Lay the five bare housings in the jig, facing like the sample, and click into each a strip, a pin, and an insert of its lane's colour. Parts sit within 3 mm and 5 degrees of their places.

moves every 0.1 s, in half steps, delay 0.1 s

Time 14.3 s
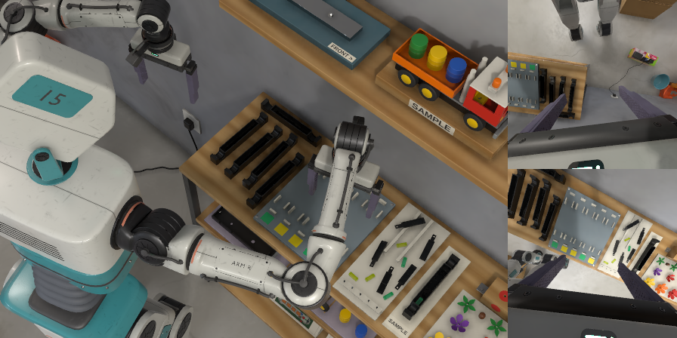C560 R546877448500600500590500457128e523833380 L445864518500600500410500543128e372809526

hold
R500504500 L500504500
R500516500e500516500 L500516500e500516500
R500532500e500532500 L500532500e500532500
R500542500e500542500 L500542500e500542500
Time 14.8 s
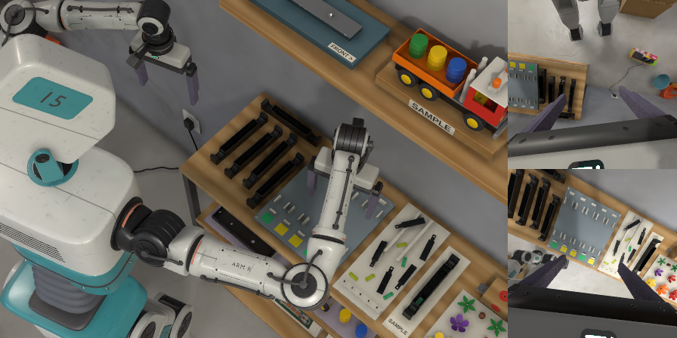C560 R546880448500600500590500457128e522834380 L445867518500600500410500543128e372811526

R500550500e499546499 L500550500e499546501
R500550500e499546499 L500550500e499546501
R500544500e500544500 L500544500e500544500
R500542500e500542500 L500542500e500544500
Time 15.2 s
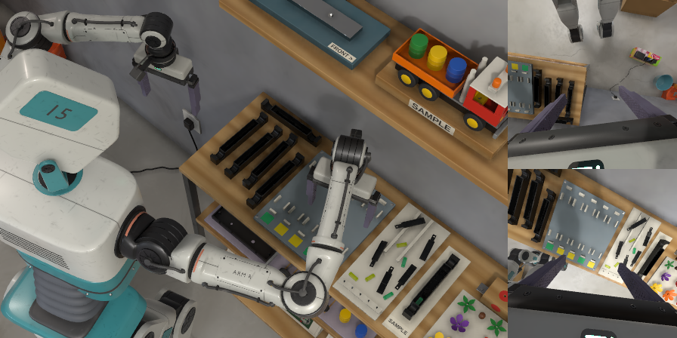C560 R546891448500600500590500457128e522844380 L446877518500600500410500543128e372821527

R500542500e500542500 L500542500e500542500
R500540500e500542500 L500540500e500542500
R500542500e500542500 L500542500e500542500
R500538500e501540501 L500538500e500540500
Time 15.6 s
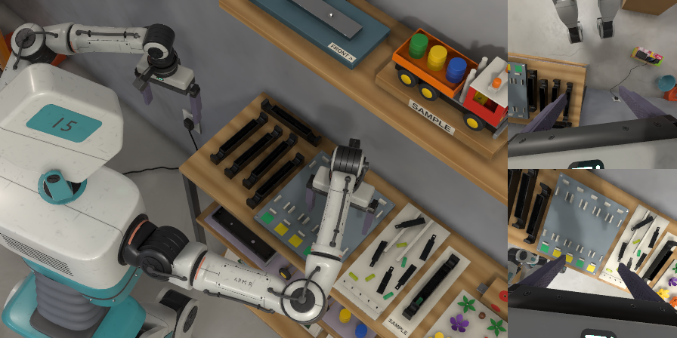C560 R546900448500600500590500457128e522854380 L445887518500600500410500543128e372830527

R500526500e500532503 L500524500e500532497
Re500516500 L500508500
hold
hold
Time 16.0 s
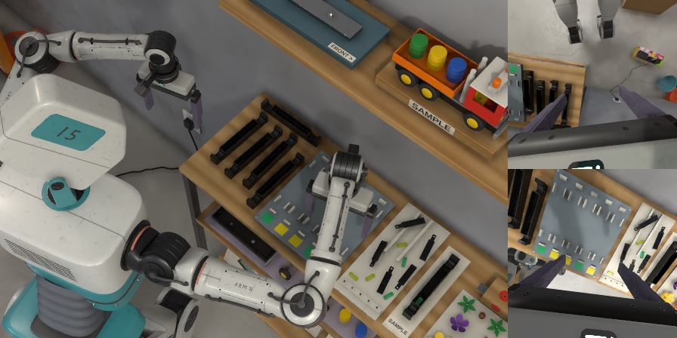C560 R546904448500600500590500457128e522860380 L445891518500600500410500543128e372837526

hold
hold
L479506511500500500460
L457508523500500500460
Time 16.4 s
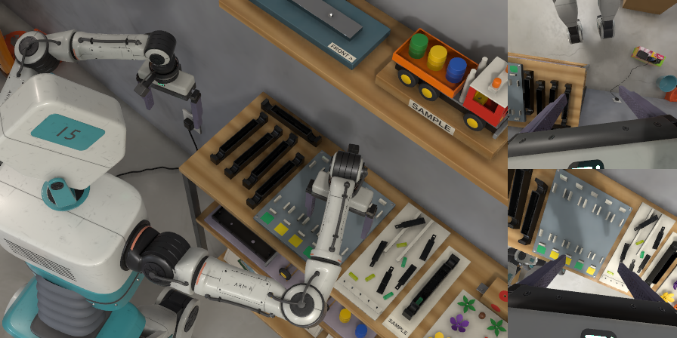C560 R546904448500600500590500457128e522860380 L445891518500600500410500543128e372837526

L436510533500500500460
L422512536500500500460
L412514541499498501460e412510524
L409514544499498501460e409512518
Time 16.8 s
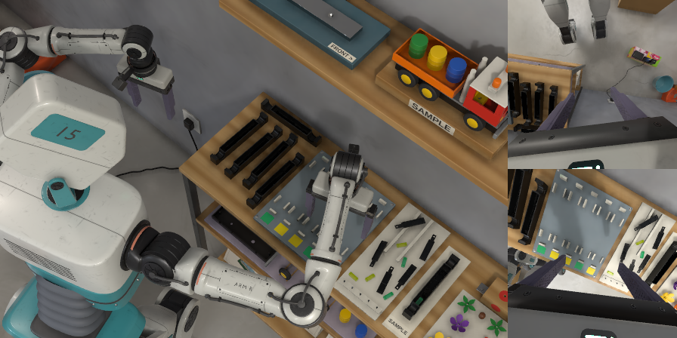C560 R546905448500600500590500457128e522860380 L430894526501600500410501543088e358839532

L411514542499500501460e411514513
L411514542500500503469
L411514545
L411514545
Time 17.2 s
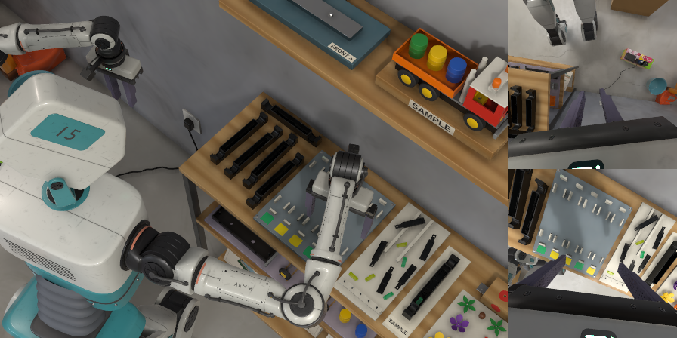C560 R546904448500600500590500457128e522860380 L409897536500600500409500542036e338842535

L411514542
L411514542500498500500
L412514544e423516480
L418512541e433512478
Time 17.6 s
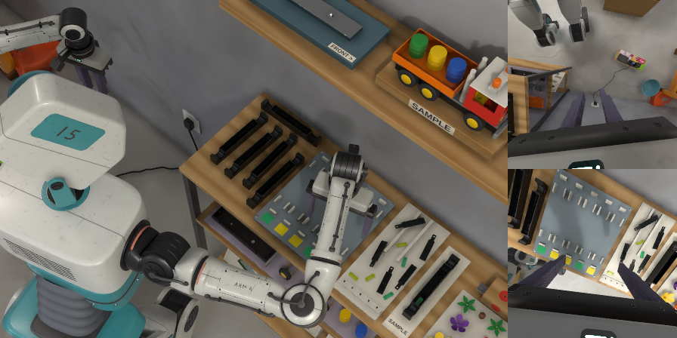C560 R546905448500600500590500457128e522860380 L389900545501600500409501542036e319848533

L433510533e447512480
L450508524
L474504514
hold
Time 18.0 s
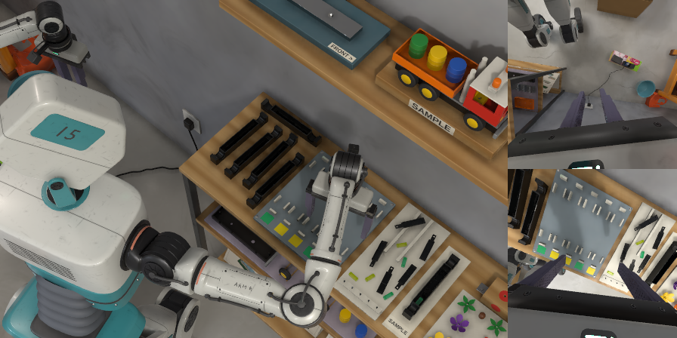C560 R546904448500600500590500457128e522860380 L376902551501600500409501542036e306850528

hold
hold
hold
hold
R501498501
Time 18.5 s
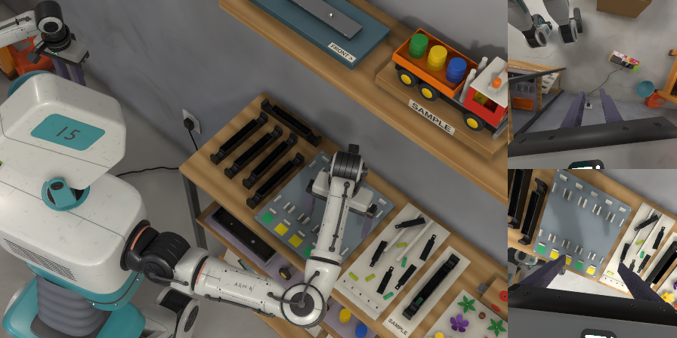C560 R546904448500600500590500457128e522860380 L375902552500600500409500542036e306851528

R503492506500502497500
R505484513498504493500
R505476521497506492500
R504468531497508489500e507464531
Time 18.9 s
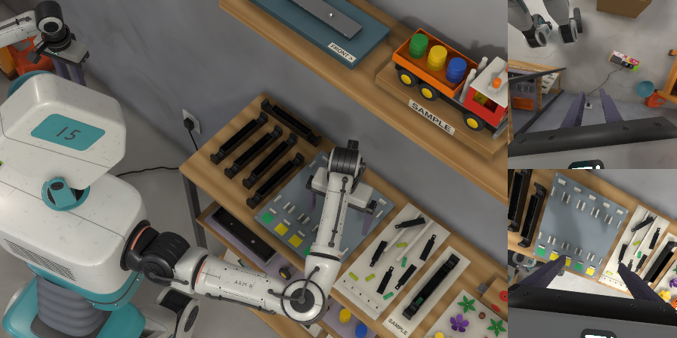C560 R547902450503600499589497455128e523858381 L376902552500600500409500542036e306851528

R501464542498508487500e505456538
R497462555498506484500e504450545
R488458568499506483500e502446557
R476462581501506484500e501450569
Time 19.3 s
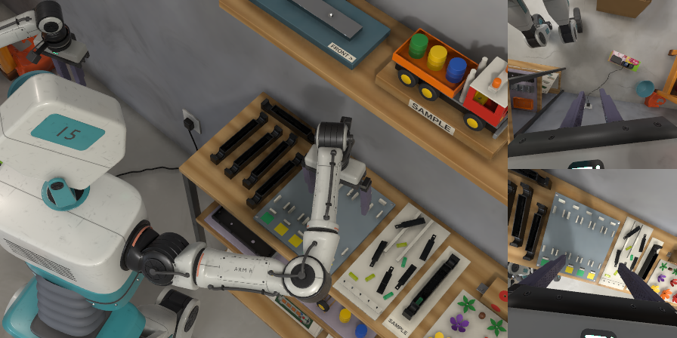C560 R546894460514599497586486450128e524848389 L376902552500600500409500542036e306850528

R465468596502504486500e497452579
R447478606501500487500e491454591
R428488614504498490500e486462599
R409500617505498494500e481474605
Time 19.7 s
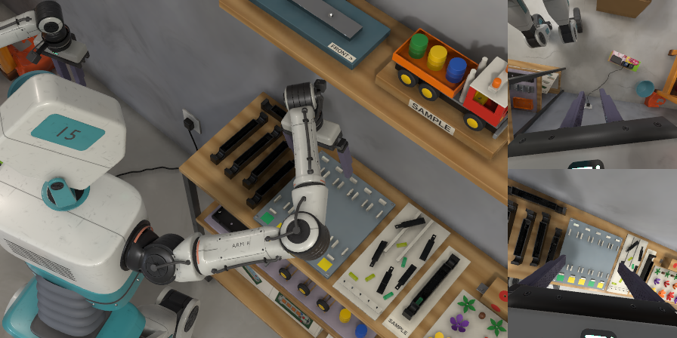C560 R536887482524597497582477448128e523836408 L376902552500600500409500542036e306851528

R390512616506496497500e475484608
R373526611506492500500e468494610
R360536602506492505500e464506606
R348542588505492510500e459516602
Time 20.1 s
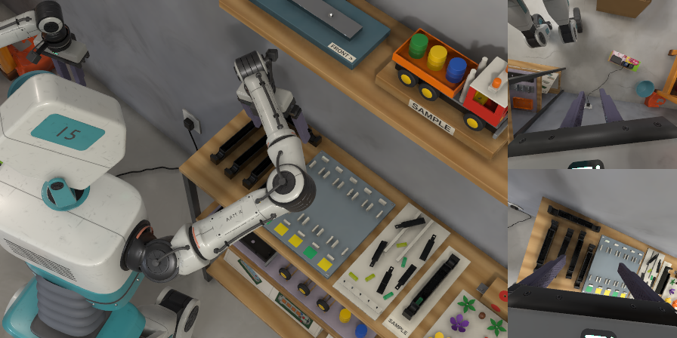C560 R510891507526596501584478451128e516832433 L376902552500600500409500542036e306851528

R342548571503492514500e456524596 L500500500
R340548556502492516500e454530586
R346546539501494517500e454532575
R354542524499494518500e457536564
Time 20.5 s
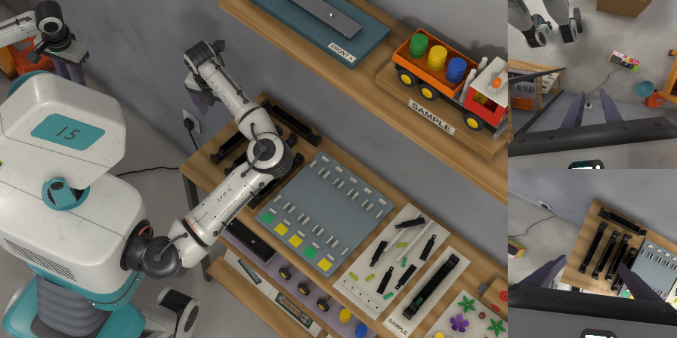C560 R475902522517599503588486455128e506837455 L375902552500600500409500542036e306851528

R370536512499496518500
R388528505499498516500
R409520500498498514500
R431514498498498511500e478522523
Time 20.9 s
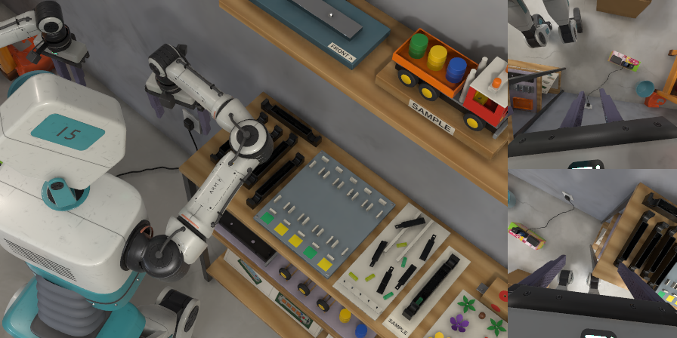C560 R447909524505600501590496457128e496843467 L375902552500600500409500542036e306851528

R456510497499498507500e485516516
R480504498e495508506
hold
hold
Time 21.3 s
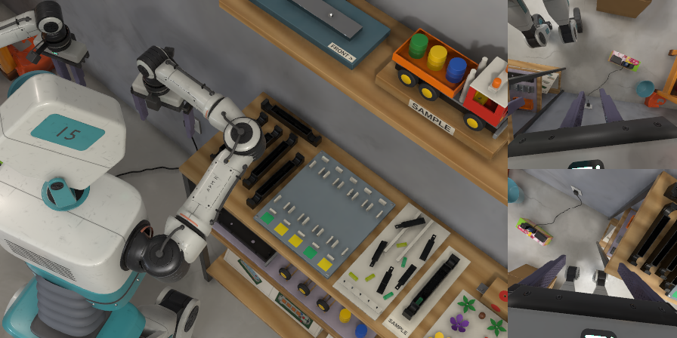C560 R439911523500600500591500458128e492847471 L375902552500600500409500542036e306851528

hold
hold
B496500500
B484500500
B469500500
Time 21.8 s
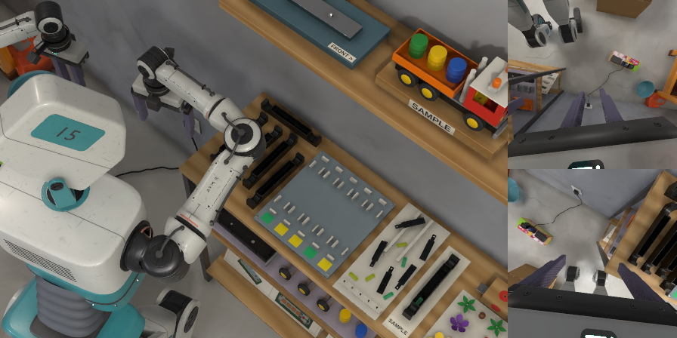C560 R438911523500600500591500458128e492847470 L375903551500600500409500541036e306851527

R498498496 B456500500
B449500500
B448500500
B453500501
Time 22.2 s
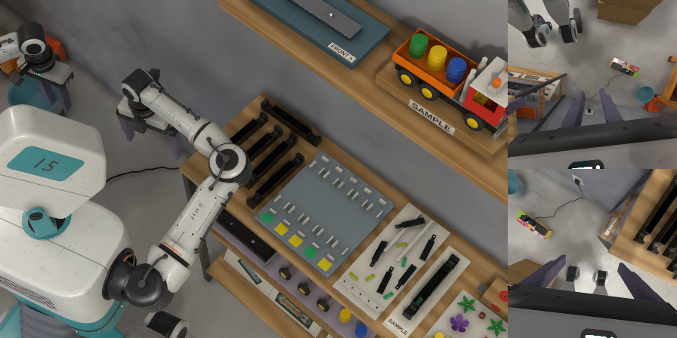C560 R430911504500600500591500458128e485847454 L366902533500600500409500542036e298851512

B463500501
B478500500
B494500498
B502500493
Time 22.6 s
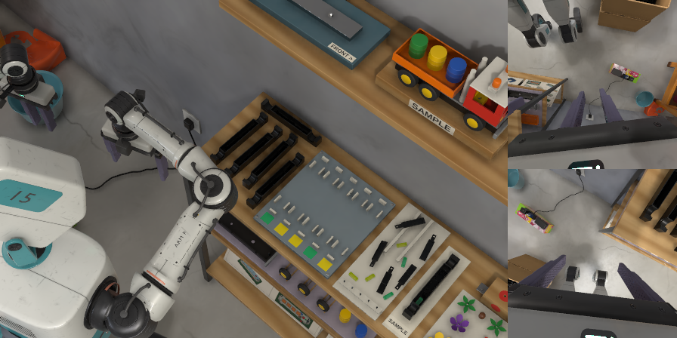C560 R423910491500600501591500458128e477847439 L360902519500600500409500541036e291851496

B502500485
B501500475
B500500466
B499500458
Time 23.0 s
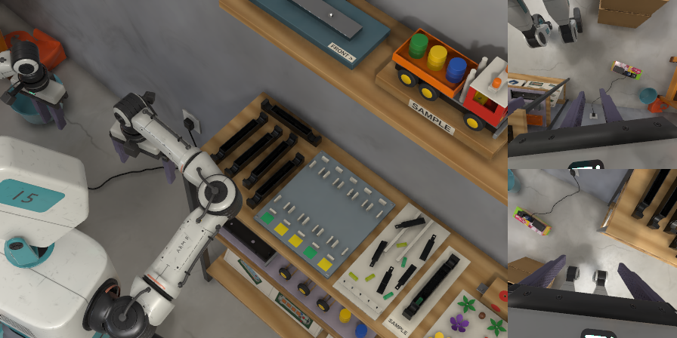C560 R430911489500600500588500453128e479847435 L368902521500600500412500547036e296851500

R501500499 L503500500 B499500450
B500500443
R503500500 B500500437
B500500432
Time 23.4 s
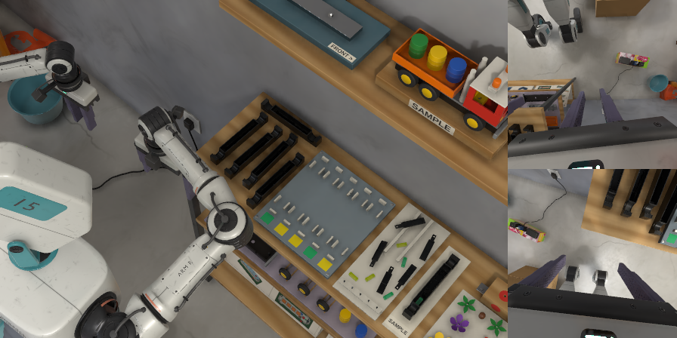C560 R445911479500600500579500439128e485847419 L390902521500600500420500560036e313851511

B500500428
B500500425
B500500423
B500500421
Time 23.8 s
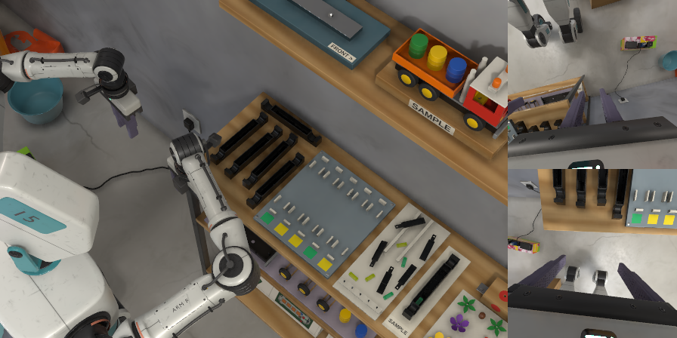C560 R463911461500600500564500423128e488847394 L418902514500600500436500577036e342851522

L501500499 B500500421
B500500422
L500500500 B500500425
B500500428
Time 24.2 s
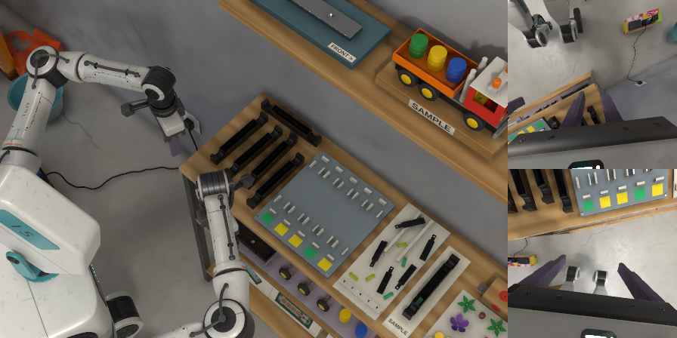C560 R477911438500600500543500410128e485847366 L447902500500600500457500590036e375851526

B500500432
B500500437
B500500444
L499500501 B500500451
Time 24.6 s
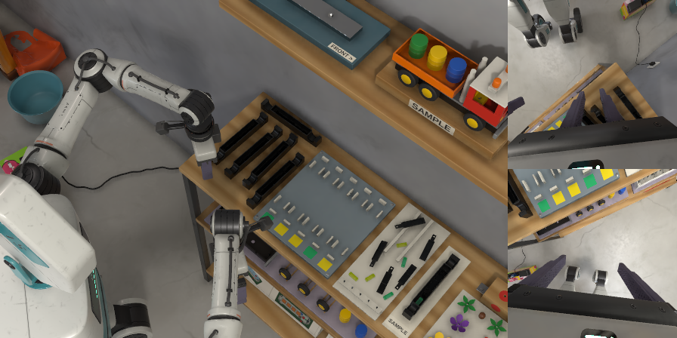C560 R485911416500600500523500403128e477847343 L468902483500600500476500597036e403851523

B500500458
B500500466
R499500501 B500500474
L499500501 B500500483
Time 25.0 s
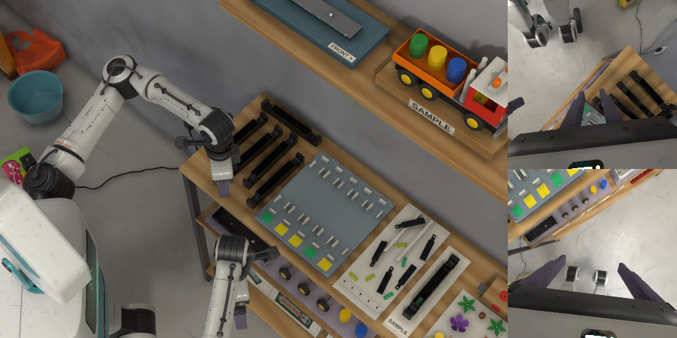C560 R487911402500600500511500401128e470847330 L478902471500600500488500599036e421851519

R500500503
B507500499
B521500500
L504502501 B536500500
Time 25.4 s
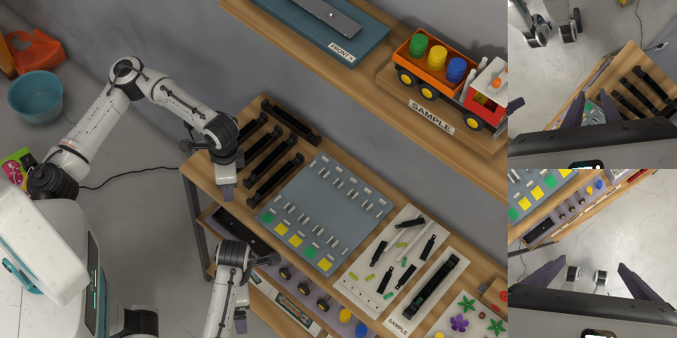C560 R488910400501600500509500400128e469847327 L481902469500600500490500600036e425851517

B543500501
B539500500
B527500500
L496498499 B511500501
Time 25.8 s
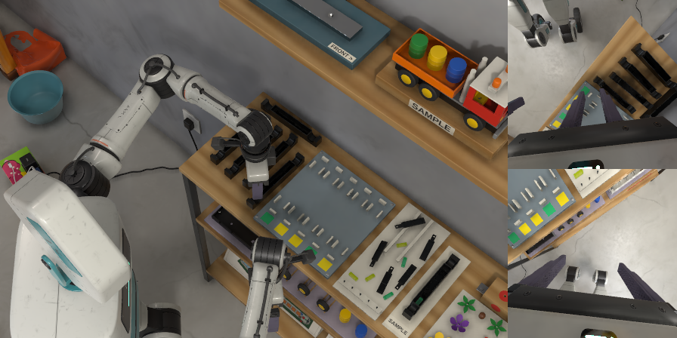C560 R507911402500600500509500400128e486847329 L499903471500600500490500600036e442851519

B503500507
B504500518
B511500530
R503502503 B517500541
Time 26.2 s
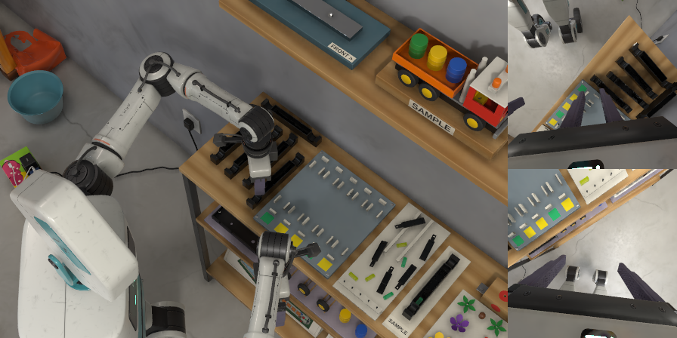C560 R509911406500600500513500401128e491847332 L499902475500600500487500599036e443851520

L500500503 B521501551
B524501560
R499500501 B526502567
L500502500 B528502571
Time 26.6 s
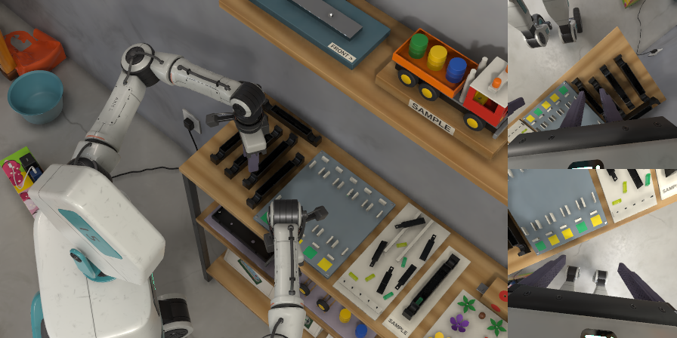C560 R514911427500600500530500404128e508847348 L493902493500600500470500595036e431851527

R499500501500498500500 B530502574
B530502575
B529502574
B528502571
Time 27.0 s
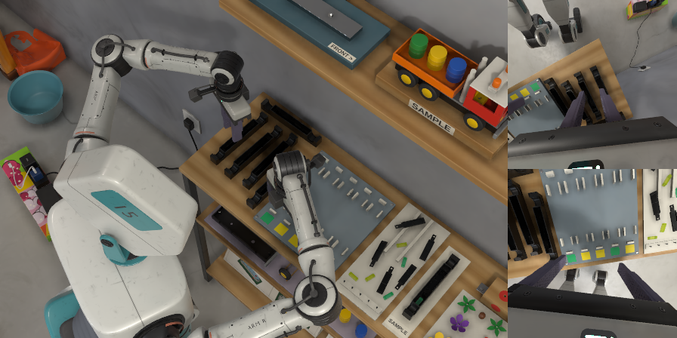C560 R516911456500600500552500414128e528847378 L481902515500600500449500586036e412851534

B526502566
B523501559
B520501551
R501498499 B516501542
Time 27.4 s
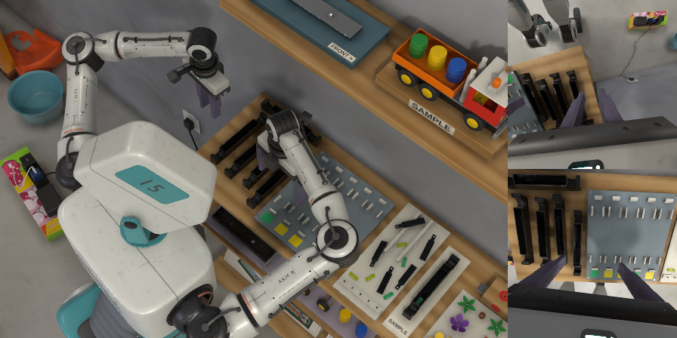C560 R513911480500600500567500426128e540847408 L466902531500600500433500574036e394851537

B512500531
L501498499 B508500519
R501500499500502500500
R501500499
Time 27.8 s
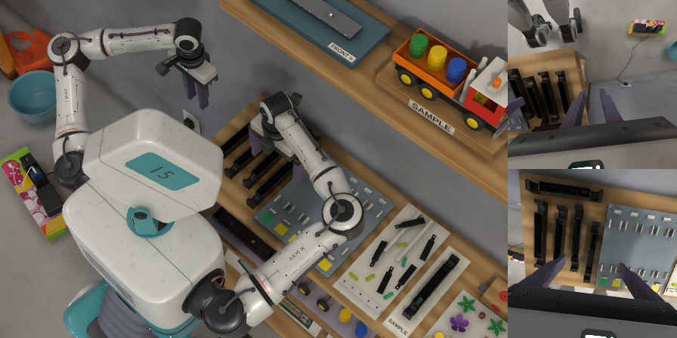C560 R510911490500600500573500432128e544847423 L459902537500600500427500568036e385851537

L501500499
hold
hold
hold
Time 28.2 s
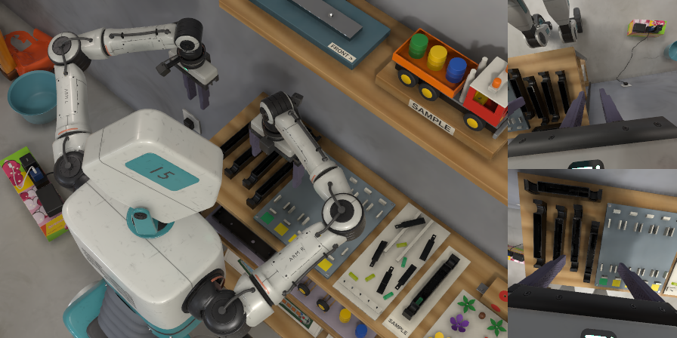C560 R510911490500600500573500431128e544847423 L459902537500600500427500569036e386851537

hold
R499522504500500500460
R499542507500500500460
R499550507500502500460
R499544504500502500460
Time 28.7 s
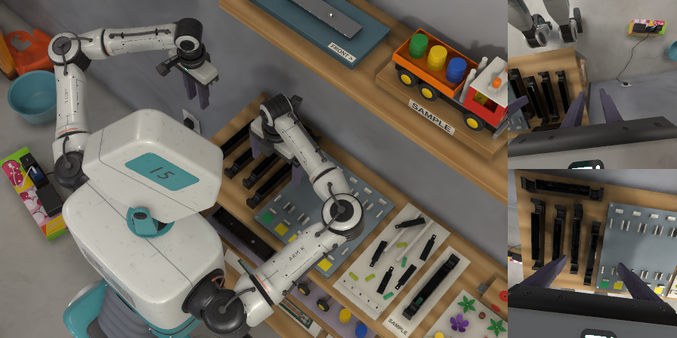C560 R510915491500600500573500431114e544849424 L459902537500600500427500569036e386851537

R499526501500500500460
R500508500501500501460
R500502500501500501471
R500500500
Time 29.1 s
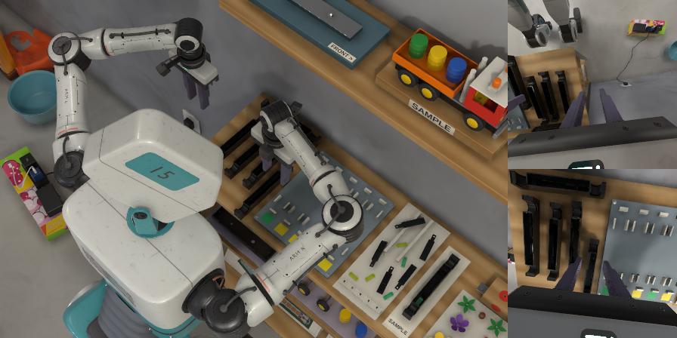C560 R510921491500600500572500431045e544853424 L459902537500600500427500569036e386851537

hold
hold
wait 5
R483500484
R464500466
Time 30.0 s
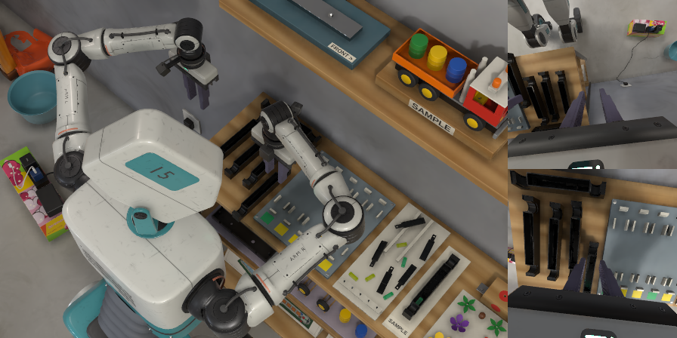C560 R510921491500600500572500431034e544853424 L459902537500600500427500568036e386851537

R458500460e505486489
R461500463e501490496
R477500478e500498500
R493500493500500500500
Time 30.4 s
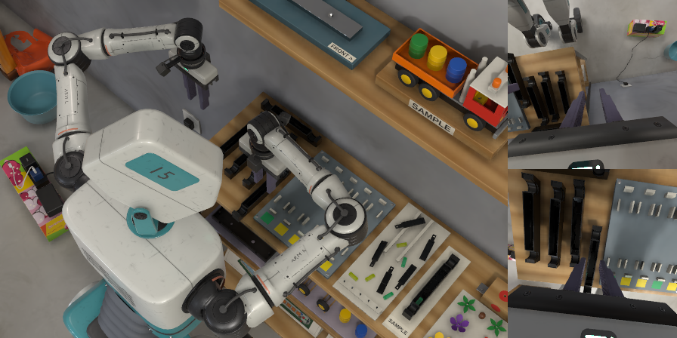C560 R501922483500600500572500431034e546851422 L459902537500600500427500568036e386851537

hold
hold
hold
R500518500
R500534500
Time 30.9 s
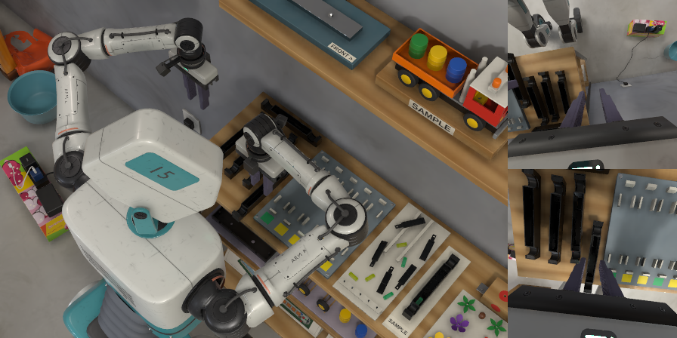C560 R501922483500600501572500431034e546851422 L459902537500600500427500569036e386851537

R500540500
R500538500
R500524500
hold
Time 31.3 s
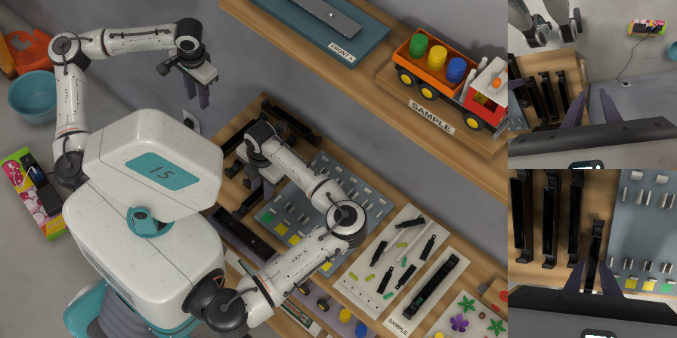C560 R501930483500600500572500431034e546855423 L459902537500600500427500569036e386851537

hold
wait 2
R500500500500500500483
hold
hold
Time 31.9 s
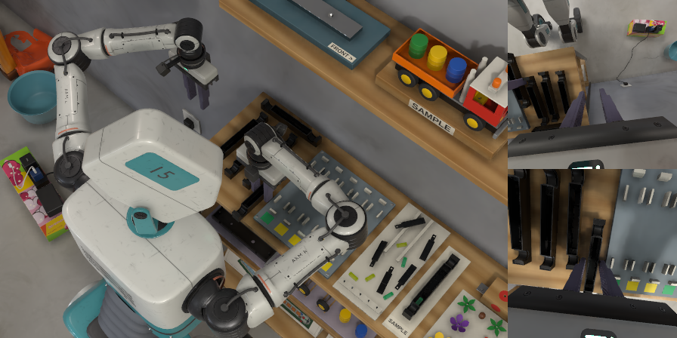C560 R501931483500600500572500431033e546856423 L459902537500600500427500568036e386851537

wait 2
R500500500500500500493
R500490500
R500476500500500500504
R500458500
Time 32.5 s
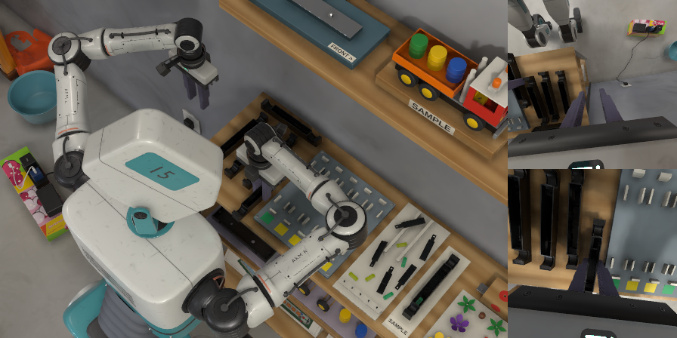C560 R501930483500600500572500431023e546855423 L459902537500600500427500569036e386851537

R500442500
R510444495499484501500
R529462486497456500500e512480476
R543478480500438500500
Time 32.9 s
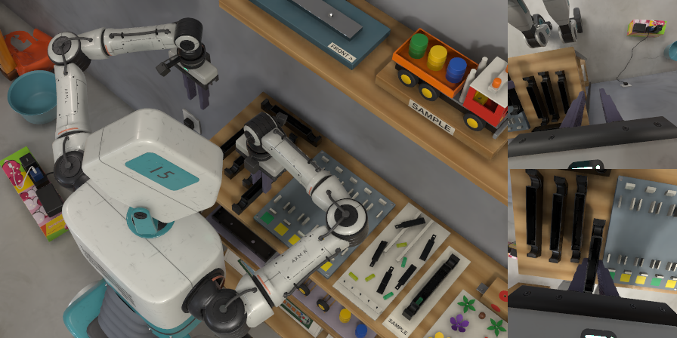C560 R501919482500600500576500435023e546851421 L459902537500600500427500569036e386851537

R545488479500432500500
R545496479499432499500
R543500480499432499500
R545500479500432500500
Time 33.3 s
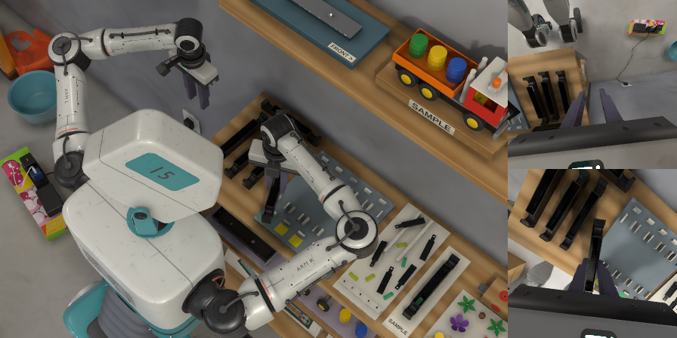C560 R511915478500600500598500479023e551851414 L459902537500600500427500569036e386851537

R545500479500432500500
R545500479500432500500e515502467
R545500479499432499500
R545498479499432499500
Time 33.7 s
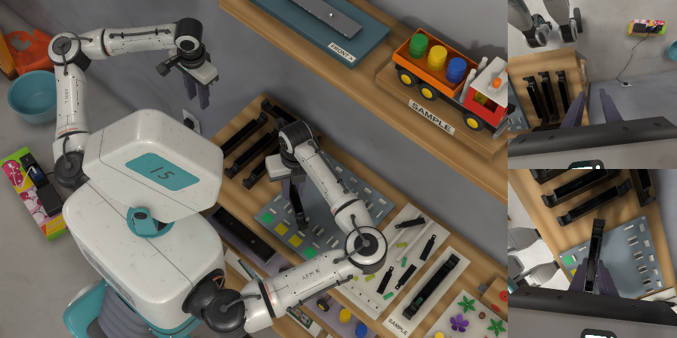C560 R521916473499600500595501531023e555853406 L459902537500600500427500569036e386851537

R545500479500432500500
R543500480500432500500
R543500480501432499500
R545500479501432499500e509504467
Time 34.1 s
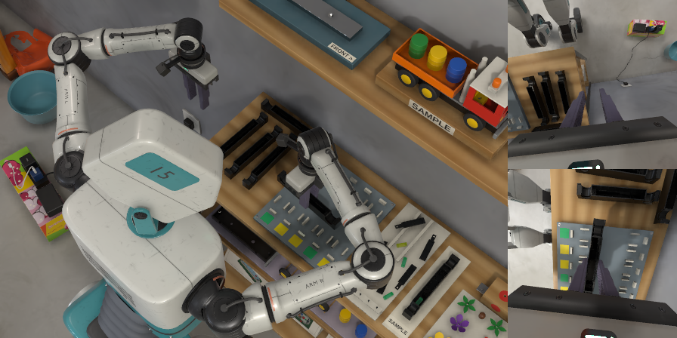C560 R531915468500600499567501574023e558855399 L459902537500600500427500569036e386851537

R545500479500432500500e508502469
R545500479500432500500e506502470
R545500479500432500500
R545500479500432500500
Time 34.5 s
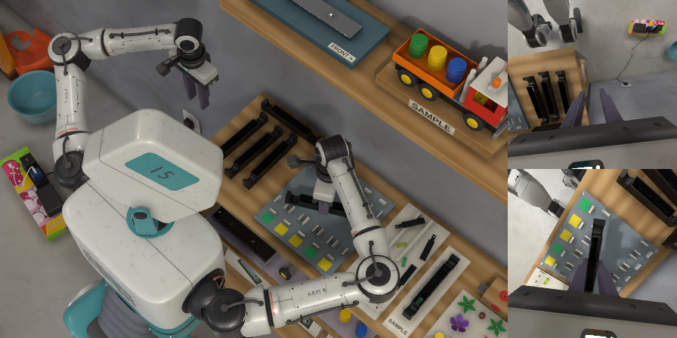C560 R541916464500600500520500598023e560856391 L459902537500600500427500569036e386851537

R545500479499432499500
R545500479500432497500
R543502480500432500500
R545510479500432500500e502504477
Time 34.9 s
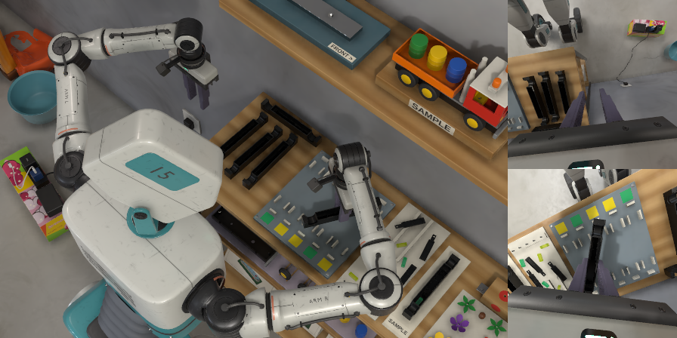C560 R551916459501600500469500595023e561858385 L459902537500600500427500568036e386851537

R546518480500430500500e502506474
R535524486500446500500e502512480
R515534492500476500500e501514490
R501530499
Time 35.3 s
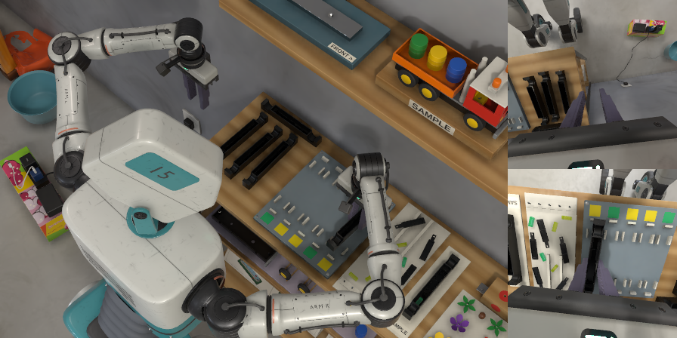C560 R561919455500600500428500570023e561860381 L459902537500600500427500569036e386850537

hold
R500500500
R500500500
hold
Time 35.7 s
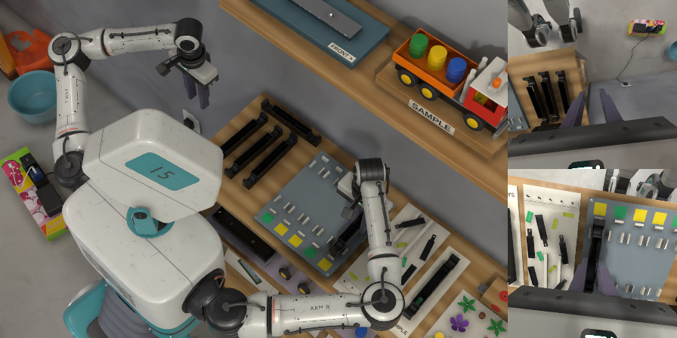C560 R561923455500600500427500568023e561862380 L459902537500600500427500568036e386851537

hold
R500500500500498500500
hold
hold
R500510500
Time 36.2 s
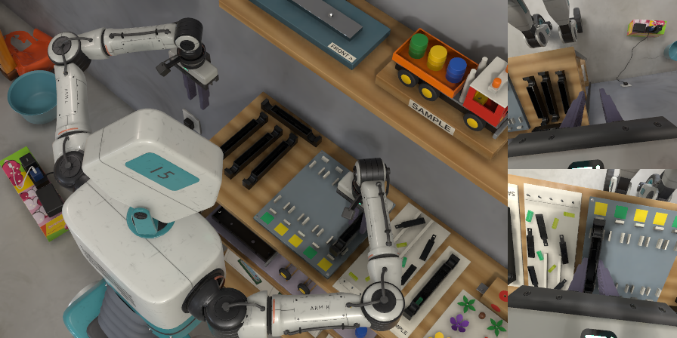C560 R561923455500600500426500567023e561862380 L459902537500600500427500569036e386851537

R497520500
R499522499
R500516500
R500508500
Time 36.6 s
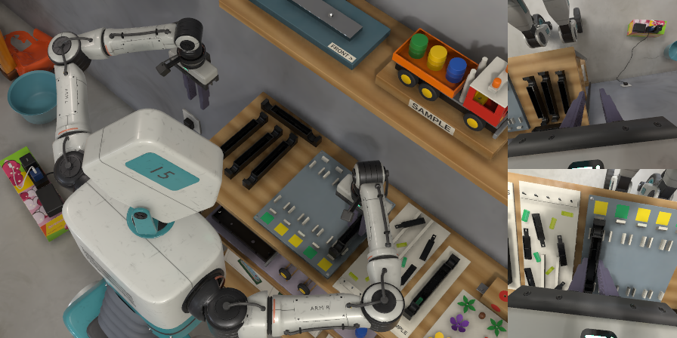C560 R561927455500600500426500567023e562863380 L459902537500600500427500569036e386851537

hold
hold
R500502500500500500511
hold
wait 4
